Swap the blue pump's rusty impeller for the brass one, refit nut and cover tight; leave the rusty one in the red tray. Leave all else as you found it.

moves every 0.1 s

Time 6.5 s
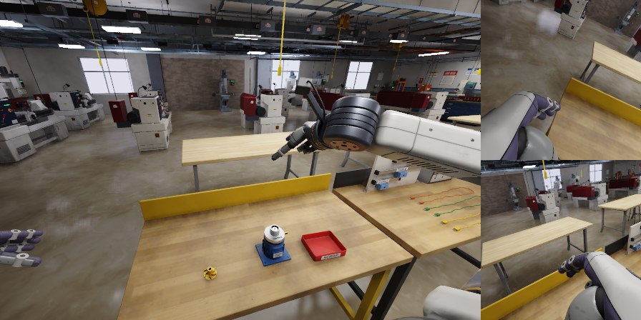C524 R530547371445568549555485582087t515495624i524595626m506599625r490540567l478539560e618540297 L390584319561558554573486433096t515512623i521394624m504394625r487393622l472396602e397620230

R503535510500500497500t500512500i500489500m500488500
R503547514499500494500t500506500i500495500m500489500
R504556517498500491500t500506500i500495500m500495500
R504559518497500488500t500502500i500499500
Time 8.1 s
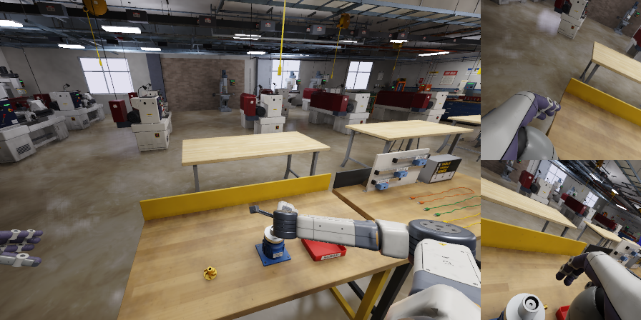C524 R538634396498592540539464585060t515509624i524584625m506585625r490540566l479539560e603584320 L390584319560559554573486433096t515512623i521394624m504394625r487393622l472396602e397620230

R501511503500499499500
hold
hold
hold
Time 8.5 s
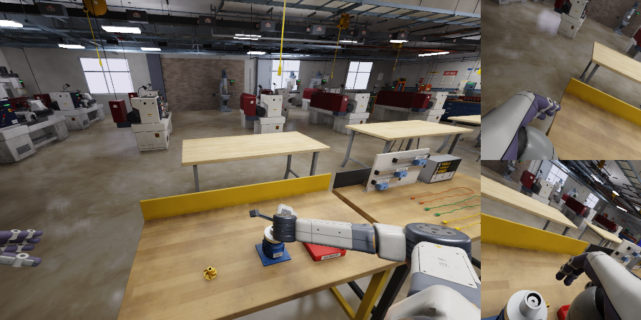C524 R538637397498592540538464585060t515509624i524584625m506585625r490540566l479539560e603585320 L390584319561558554573486433096t515512623i521394624m504394625r487393622l472396602e397620230

hold
R499500500e499507498
Re499516494
Re498524491
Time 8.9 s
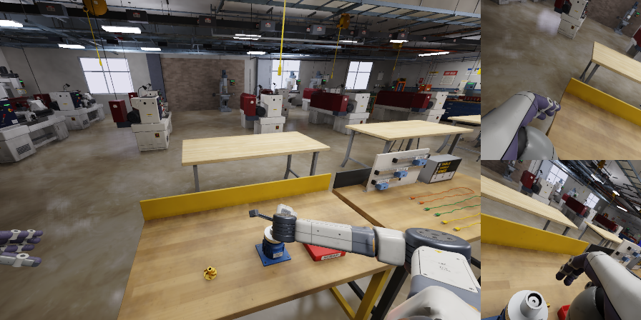C524 R538637397498592540538464585060t515509624i524584625m506585625r490540566l479539560e603588319 L390585319561558554573486433096t515512623i521394624m504394625r487393622l472396602e397620230

Re498528488
Re496533486
Re493536484
Re489539482
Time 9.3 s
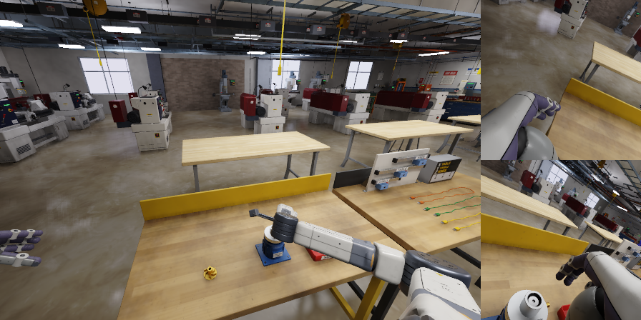C524 R538636397498592540538464585060t515509624i524584625m506585625r490540566l479539560e601600314 L390584319561558554573486433096t515512623i521394624m504394625r487393622l472396602e397620230

Re485542481
R500500500e481543480
Re477543480
Re472542479
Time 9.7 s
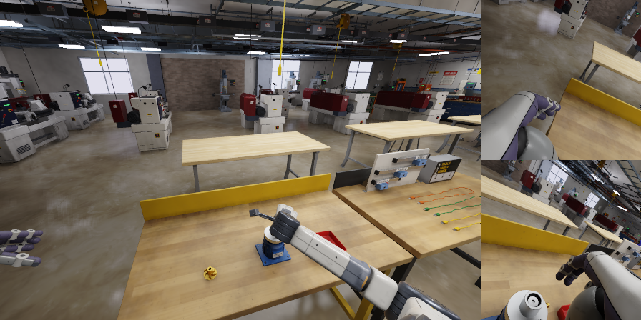C524 R538636397498592540538464585060t515509624i524584625m506585625r490540566l479539560e594617306 L390584319561558554573486433096t515512623i521394624m504394625r487393622l472396602e397620230

Re468541479
Re464537480
Re461534481
Re458531482
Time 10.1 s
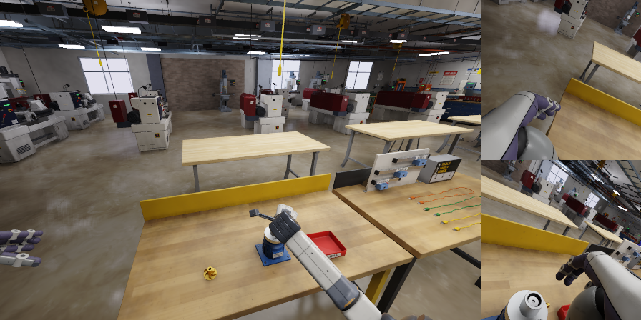C524 R538636397498592540538464585060t515509624i524584625m506585625r490540566l479539560e581632298 L390585319560558554573486433096t515512623i521394624m504394625r487393622l472396602e397620230

Re455528483
Re452525484
Re450520485
Re448516486
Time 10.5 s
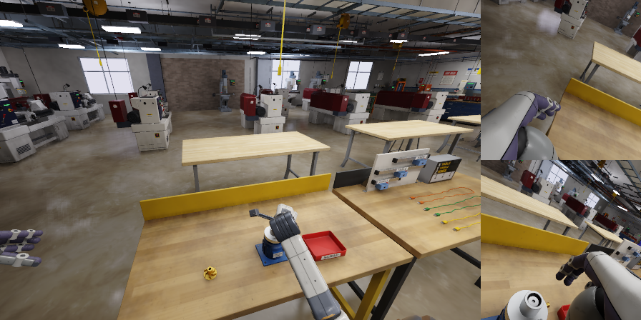C524 R538636397498592540538464585060t515509624i524584625m506585625r490540566l479539560e562642291 L390584319560559554573486433096t515512623i521394624m504394625r487393622l472396602e397620230

R500500500e459510490
hold
hold
hold
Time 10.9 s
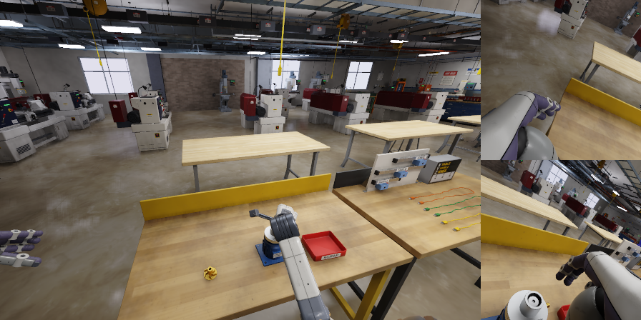C524 R538637397498592540538464585060t515509624i524584625m506585625r490540566l479539560e552645289 L390585319561558554573486433096t515512623i521394624m504394625r487393622l472396602e397620230

hold
hold
R500507507498507503500t500505500i500498500m500498500
R500515515493516506500t501522497i499490499m500490498r500500498l500500498e483494521
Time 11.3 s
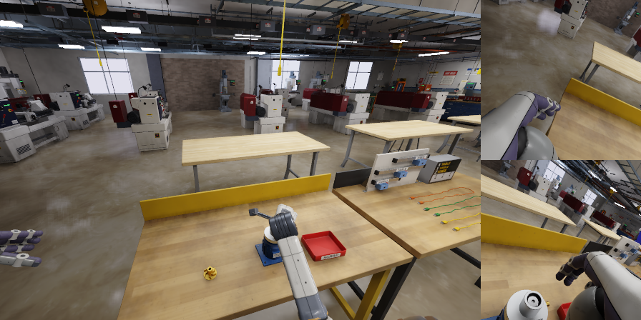C524 R538638399498592538544466583057t515512624i524583625m506584625r490540566l479539560e550645290 L390584319560558554573486433096t515512623i521394624m504394625r487393622l472396602e397620230

R501523525485529509500t500510499i500495499m500495499r500500499l500500499e470484544
R502525531478539510500t500497500i501500500m501500500r499500500l501500500e457471560
R501524528478542508500r500500501l500500501e452463561
R500523522481540505500i500503501e460458554
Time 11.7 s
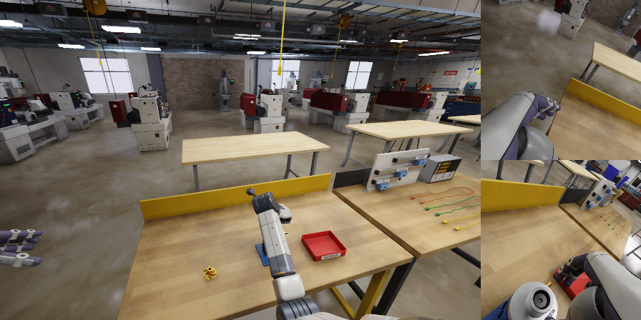C525 R539648408500599512583493555052t515514624i524581625m507581625r490540566l479539559e535635309 L390584319560559554573486433096t515512623i521394624m504394625r487393622l472396602e397620230

R500523516484539503500
R501526511490539502500
R501531506495537501500t500499500
R500530502498529500500
